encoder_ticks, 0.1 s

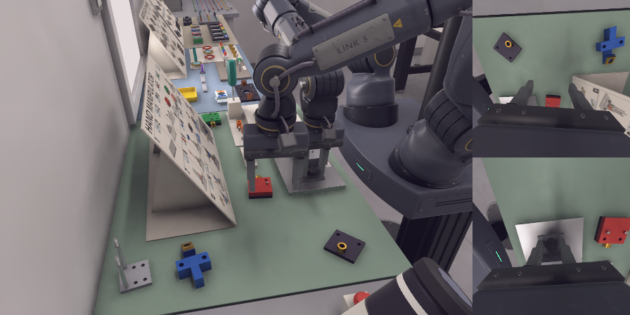R joints -13 64 53 103 -64 71 -172, 326 104 819, 1 0 -100, 100 -1 1, 32. L joints 8 22 12 98 -28 64 -80, 458 244 907, 0 0 -100, 99 -12 0, 72. Torso joints 430. Base. Camera 587 753 1323, -10 -82 -56, -99 14 -4
1905,2775,2649,3217,1316,2857,87,32,2139,2303,2190,3168,1733,2772,1138,72,430,0,0,2048

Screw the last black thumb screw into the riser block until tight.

1905,2774,2649,3217,1316,2857,88,0,2139,2303,2190,3167,1733,2772,1138,72,430,0,0,2048
